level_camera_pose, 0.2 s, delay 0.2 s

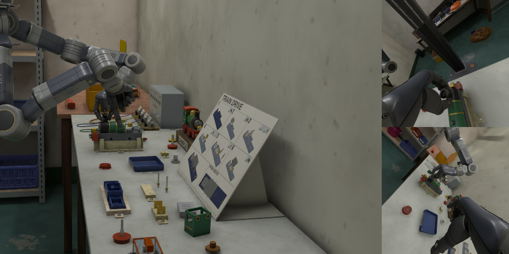R -207 316 1512, 25 94 22, -5 -21 98, 72, tips 15 -12 123, 15 106 124, 6 43 74, -10 40 67, -21 39 60. L -309 385 1810, 0 100 0, 87 0 49, 13, tips 15 -33 124, 24 -62 125, 6 -61 125, -10 -43 56, -22 -42 51. Base. Camera 517, 1 22 98, 100 -5 0
R448579628525594522495479598072t500500500i500500500m500500500r500500500l500500500 L423596703500600500587500549013t500500500i500500500m500500500r500500500l500500500 B500500500

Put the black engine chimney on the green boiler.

L423597703500600500535500594019t500502500i500497500m500497500l501501501
